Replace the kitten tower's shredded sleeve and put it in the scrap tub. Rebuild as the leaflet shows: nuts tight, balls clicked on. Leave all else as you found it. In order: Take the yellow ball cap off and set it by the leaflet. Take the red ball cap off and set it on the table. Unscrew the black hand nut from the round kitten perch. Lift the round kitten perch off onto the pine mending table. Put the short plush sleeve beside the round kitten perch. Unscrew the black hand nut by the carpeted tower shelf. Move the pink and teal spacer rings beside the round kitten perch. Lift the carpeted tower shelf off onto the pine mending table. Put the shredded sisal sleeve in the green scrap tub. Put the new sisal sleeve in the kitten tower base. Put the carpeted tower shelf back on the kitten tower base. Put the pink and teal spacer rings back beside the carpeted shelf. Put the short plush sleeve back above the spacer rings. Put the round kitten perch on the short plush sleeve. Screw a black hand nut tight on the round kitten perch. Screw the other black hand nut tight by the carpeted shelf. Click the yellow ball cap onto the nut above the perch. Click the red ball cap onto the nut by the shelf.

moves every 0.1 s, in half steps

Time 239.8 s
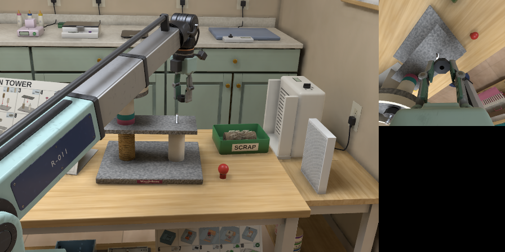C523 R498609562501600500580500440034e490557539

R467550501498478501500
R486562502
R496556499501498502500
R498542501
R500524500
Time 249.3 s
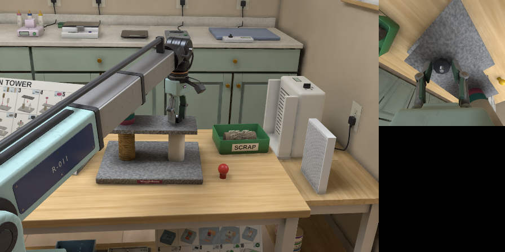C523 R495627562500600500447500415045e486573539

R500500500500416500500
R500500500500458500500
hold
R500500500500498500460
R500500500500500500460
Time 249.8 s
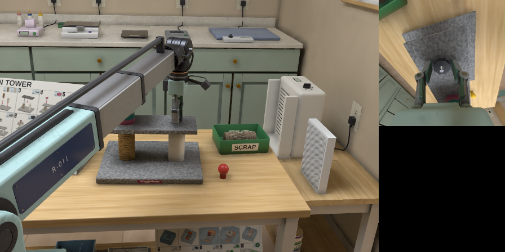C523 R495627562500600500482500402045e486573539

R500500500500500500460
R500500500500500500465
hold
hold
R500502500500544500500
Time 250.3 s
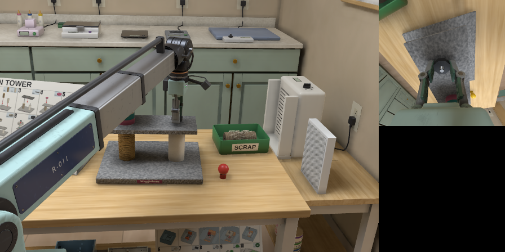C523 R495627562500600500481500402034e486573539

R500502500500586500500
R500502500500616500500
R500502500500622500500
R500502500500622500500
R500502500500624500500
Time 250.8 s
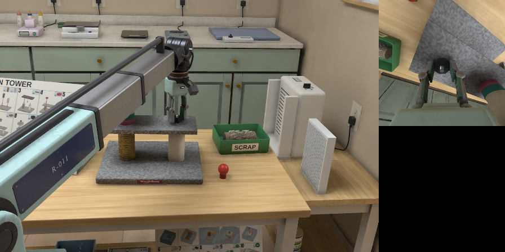C523 R495627562500600500413500451034e486573539

R500502500500624500500
R500502500500624500500
R500502500500624500500
R500502500498624501500
R500502500498624501500
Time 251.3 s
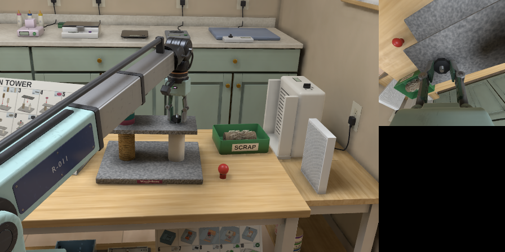C523 R495627562500600500410500543034e486573539

R500502500500618500500
R500502500500588500500
R500502500500554500511
R500500500500524500500
R500500500
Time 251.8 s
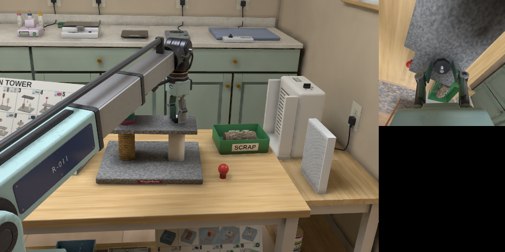C523 R495627562500600500443500582045e486573539

hold
R500500500500492500500
R500500500500456500500
R500500500500414500500
R500500500500386500500
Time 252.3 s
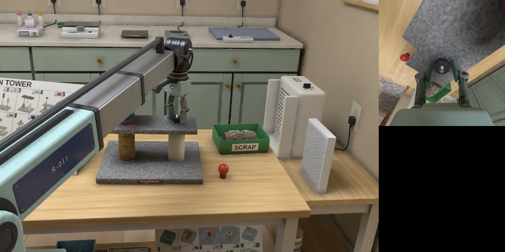C523 R495627562500600500420500560045e486573539

R500500500500376500500
R500500500500374500500
R500500500500372500500
R500500500500372500500
R500500500500372500500
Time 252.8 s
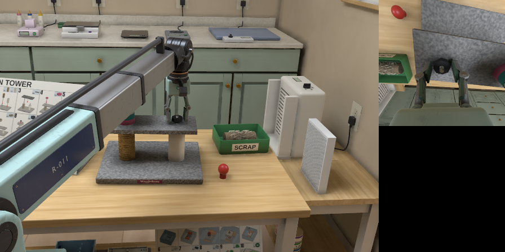C523 R495627562500600500405500467045e486573539

R500500500500374500500
R500500500499374498500
R500500500499374498500
R500500500500380500500
R500500500500416500500
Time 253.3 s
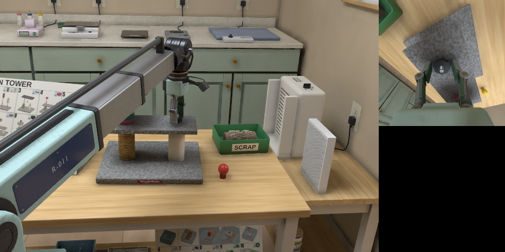C523 R495627562500600500471500404045e486573539

R500500500500458500500
hold
R500500500500498500460
R500500500500500500460
R500500500500500500460
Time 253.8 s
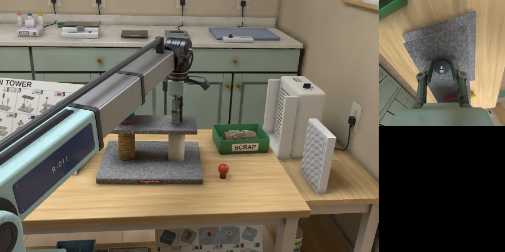C523 R495627562500600500482500402035e486573539

R500500500500500500460
hold
hold
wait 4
R500500500500542500500
R500500500500584500500
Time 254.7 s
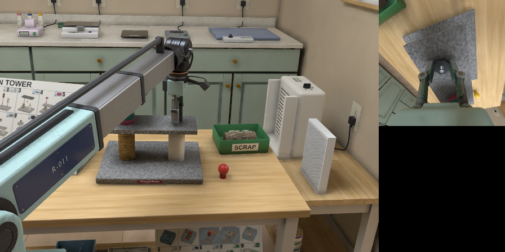C523 R495627562500600500469500405035e486573539

R500500500500616500500
R500500500500622500500
R500500500500624500500
R500500500500624500500
R500500500500624500500
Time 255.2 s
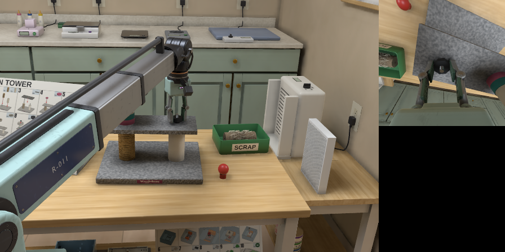C523 R495627562500600500405500469035e486573539

R500500500500624500500
R500500500500624500500
R500500500500624500500
R500500500500624500500
R500500500500618500500
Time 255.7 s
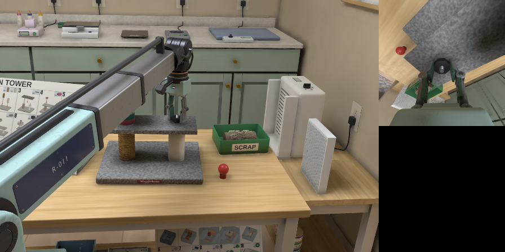C523 R495627562500600500419500559035e486573539

R500500500500588500500
R500500500500554500510
R500500500500524500500
hold
hold
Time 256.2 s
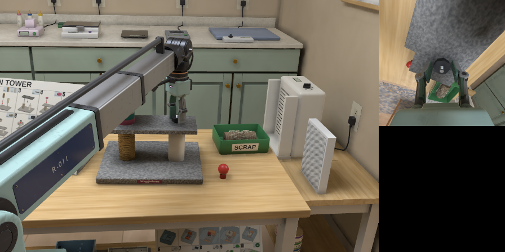C523 R495627562500600500443500582045e486573539

R500500500500492500500
R500500500500456500500
R500500500500414500500
R500500500500384500500
R500500500500372500500
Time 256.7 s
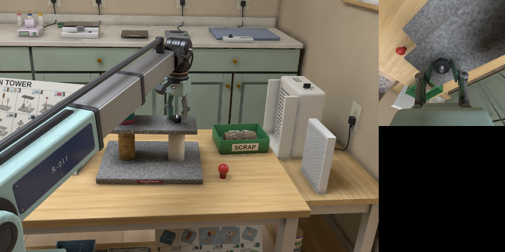C523 R495627562500600500410500543045e486573539

R500500500500370500500
R500500500500370500500
R500500500500370500500
R500500500500370500500
R500500500500370500500
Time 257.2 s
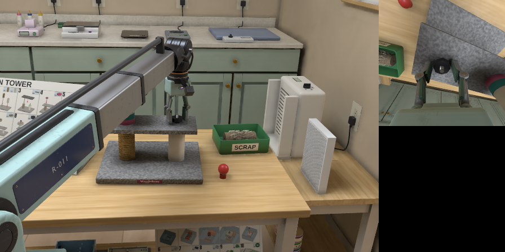C523 R495627562500600500415500447045e486573539

R500500500500370500500
R500500500500372500500
R500500500500372500500
R500500500500370500500
R500500500500370500500
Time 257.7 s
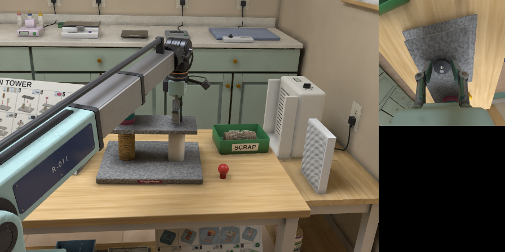C523 R495627562500600500498500400045e486573539

R500500500500370500500
R500500500500378500500
R500500500500414500500
hold
hold
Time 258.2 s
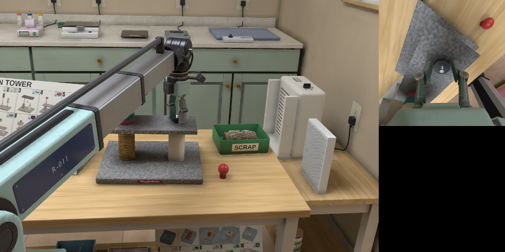C523 R495627562500600500561500421045e486573539

R500500500500498500460
R500500500500500500460
R500500500500500500460
R500500500500500500490
R500500500500500500490
R500500500500500500490
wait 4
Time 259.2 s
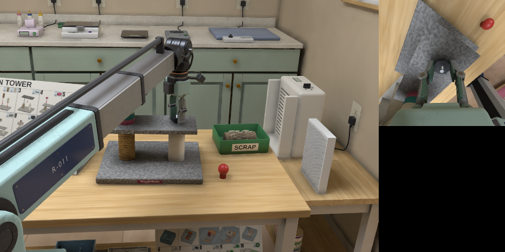C523 R495627562500600500562500421035e486573539

R500500500500544500500
R500500500500588500500
R500500500500620500500
R500500500500626500500
R500500500500626500500
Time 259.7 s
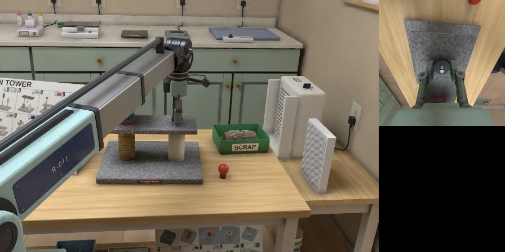C523 R495627562500600500505500400035e486573539

R500500500500626500500
R500500500500626500500
R500500500500628500500
R500500500500628500500
R500500500500628500500
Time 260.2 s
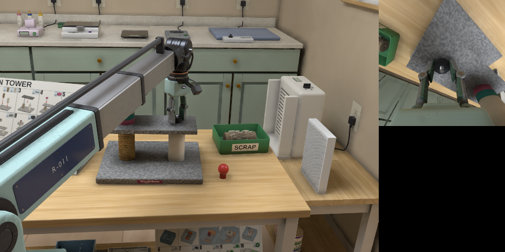C523 R495627562500600500420500440035e486573539

R500500500500626500500
R500500500500626500500
R500500500500626500500
R500500500500628500500
R500500500500628500500
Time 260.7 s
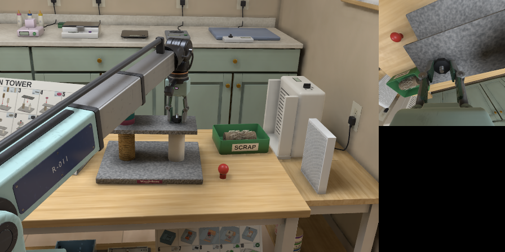C523 R495627562500600500405500532035e486573539

R500500500500622500500
R500500500500592500500
R500500500500556500510
R500500500500524500500
hold
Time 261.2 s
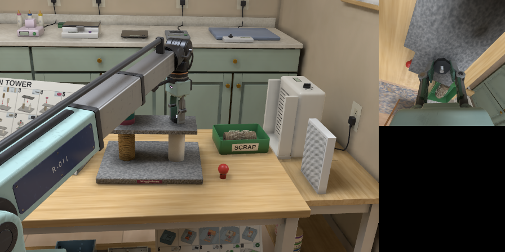C523 R495627562500600500443500582037e486573539

hold
R500500500500492500500
R500500500500456500500
R500500500500414500500
R500500500500384500500
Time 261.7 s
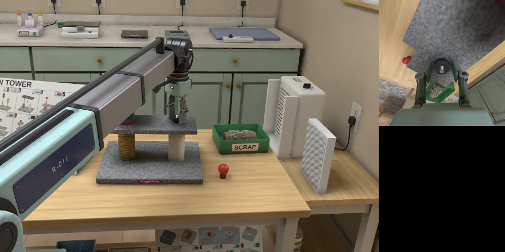C523 R495627562500600500426500567045e486573539

R500500500500374500500
R500500500500372500500
R500500500500372500500
R500500500500372500500
R500500500500372500500
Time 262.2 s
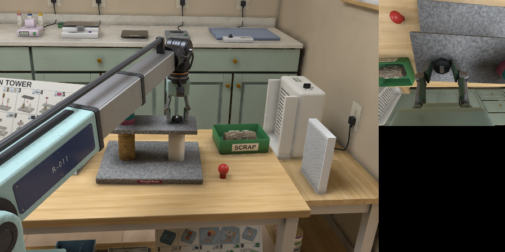C523 R495627562500600500403500476045e486573539

R500500500500372500500
R500500500500372500500
R500500500500372500500
R500500500500372500500
R500500500502372499500
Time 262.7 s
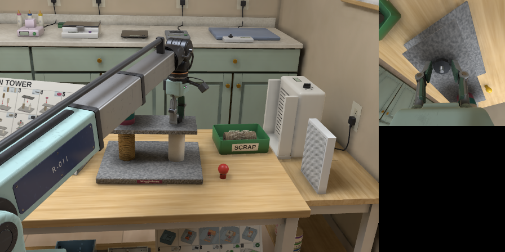C523 R495627562500600500467499406045e486573539

R500500500502372499500
R500500500500372500500
R500500500500378500500
R500500500500414500500
hold
